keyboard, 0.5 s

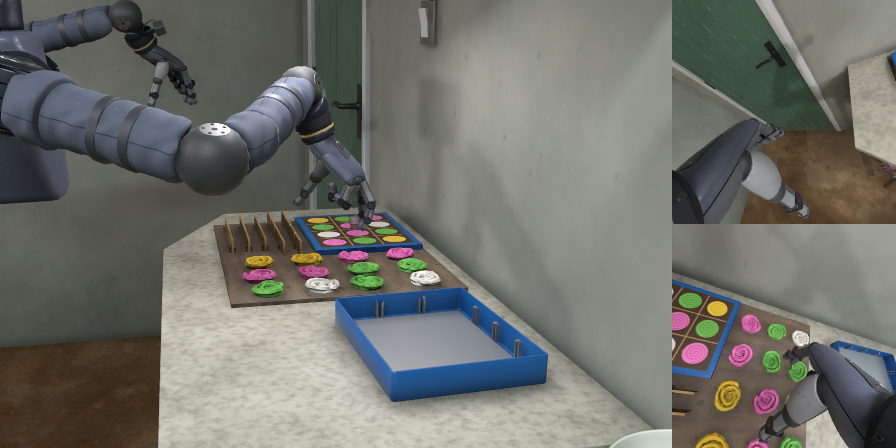R -10 311 1348, -27 95 17, 95 29 -10, 96, tips 15 -12 123, 24 105 124, 6 106 125, -10 40 67, -22 39 60. L -390 171 1908, 0 100 0, -68 0 -73, 96, tips 15 12 123, 21 -106 124, 4 -106 125, -13 -107 122, -28 -104 102. Base. Camera 436, 0 24 97, 100 0 0

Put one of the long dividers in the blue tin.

R> a48 r4 w125 k4 q9 l7
